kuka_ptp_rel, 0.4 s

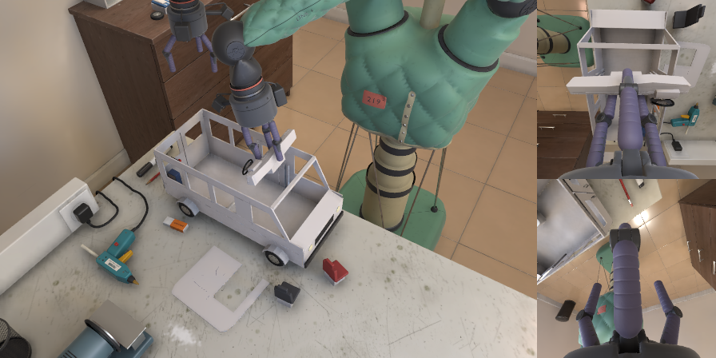R joints 21 14 11 99 -24 52 -7, 470 -402 277, 0 0 -100, 0 -100 0, 102. L joints -32 62 11 52 -30 77 164, 592 -108 231, -1 26 -97, 88 47 12, 35. Torso joints 264. Camera 1129 281 874, -54 -40 -74, -56 83 -4

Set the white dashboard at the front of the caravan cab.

R: GRIP(102.0)
L: PTP_REL {A1 -0.23, A2 1.19, A3 -0.26, A4 -1.15, A5 0.12, A6 0.30, A7 0.06}
L: GRIP(25.9)
